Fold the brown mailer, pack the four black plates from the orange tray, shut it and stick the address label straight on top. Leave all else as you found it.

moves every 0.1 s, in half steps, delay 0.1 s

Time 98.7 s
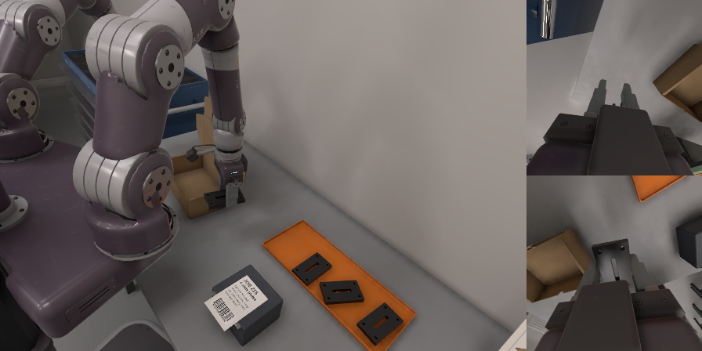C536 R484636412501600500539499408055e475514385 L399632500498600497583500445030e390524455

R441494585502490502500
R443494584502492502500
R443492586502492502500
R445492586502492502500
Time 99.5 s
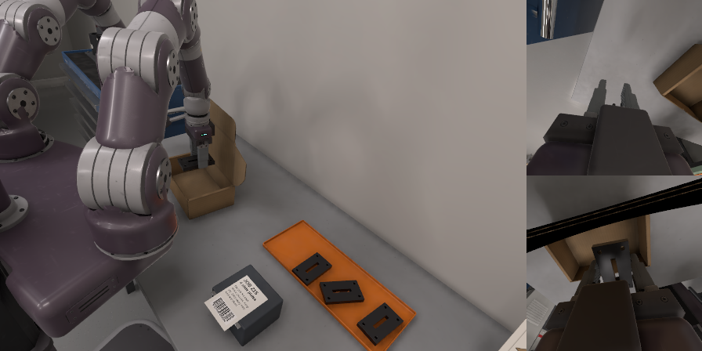C536 R459634450500600499550499414055e458525401 L399632500498600497584500445030e390524455

R454534572502494500500
R467562552502496500500
R482584529
R494596510
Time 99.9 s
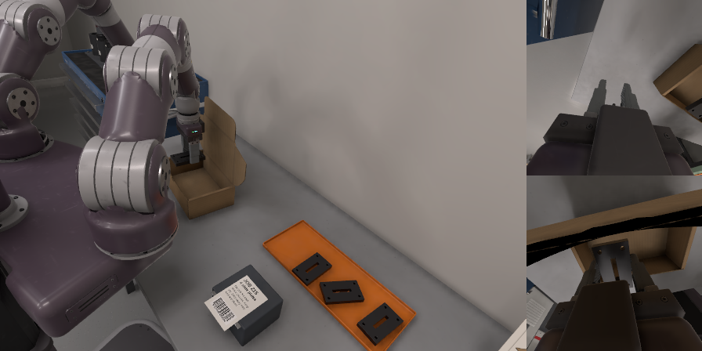C536 R450644464501600499554499416055e453539410 L399633500499600497584499445030e390524455

R498586500
R500570498
R500556498
R500540498
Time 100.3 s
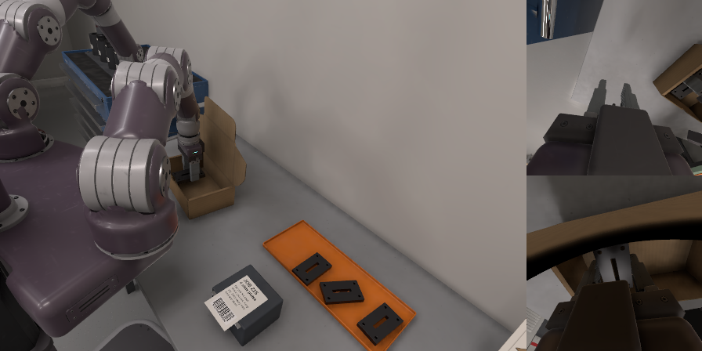C536 R450662464501600499554499416055e452554415 L399632500498600497583500445030e390524455

R499528496
R500518498
R500510498
hold
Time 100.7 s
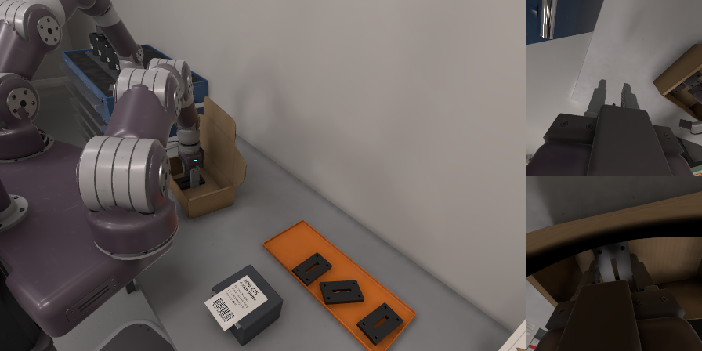C536 R450669465500600500554500416055e452561416 L399632500499600497584499445030e390524455

hold
R501500496500500500517
hold
hold
hold
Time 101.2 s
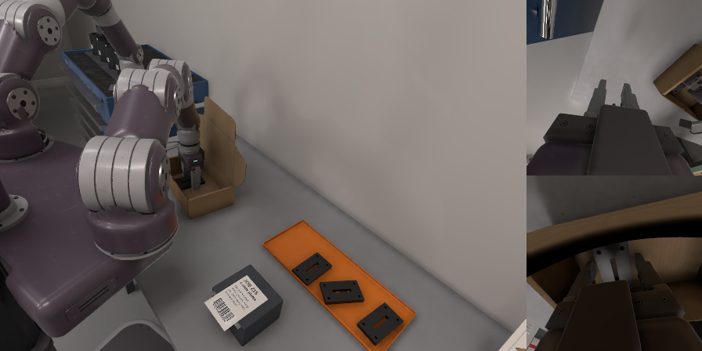C536 R450669464500600500554500416072e452561416 L399632500499600497584499445030e390524455

R500480498
R500450498
R502424498
R501408496
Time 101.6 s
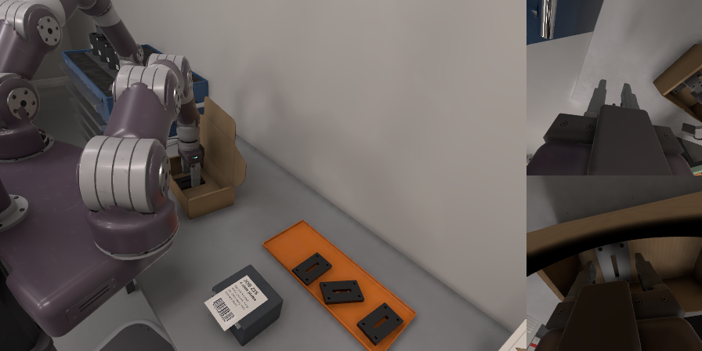C536 R450664465500600500554500416072e452557415 L399632500498600497584499445030e390524455

R504398491
R509400484
R521416465
R539444436498498500500
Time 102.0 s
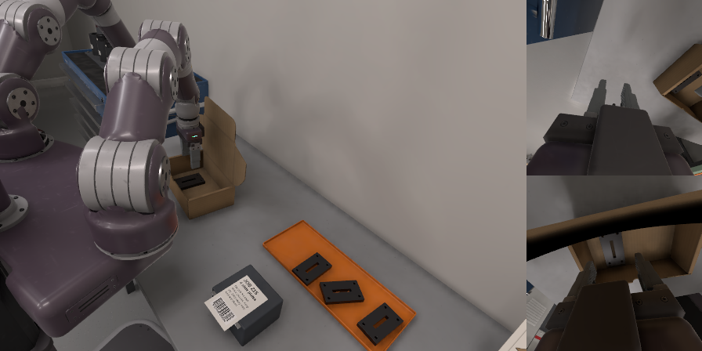C536 R451643463500600501554500416072e453539410 L399632500499600497584499445030e390524455

R551472417
R554490412
R554500410498498500500
R554502410
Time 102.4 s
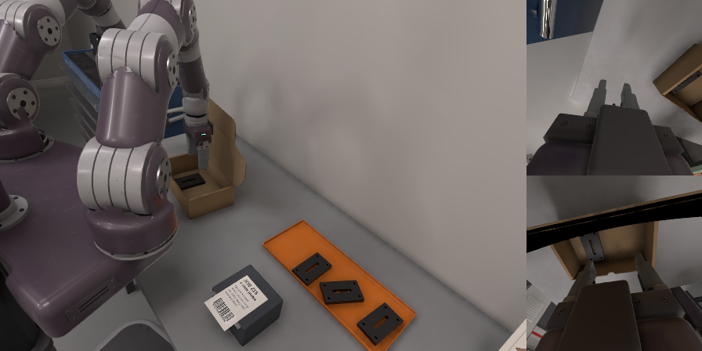C536 R461635447500600501555501416072e459525401 L399632500499600497584499445030e390524455

R555502408
R557502407498498498500
R557502407
R557504407
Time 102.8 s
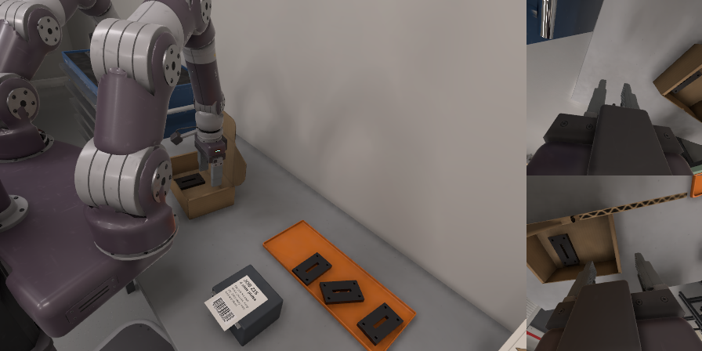C536 R473636428500600501556501417072e466518393 L399632500499600497584499445030e390524455

R558504411498498498500
R563504414
R570506419500498500500
R574506426500496500500
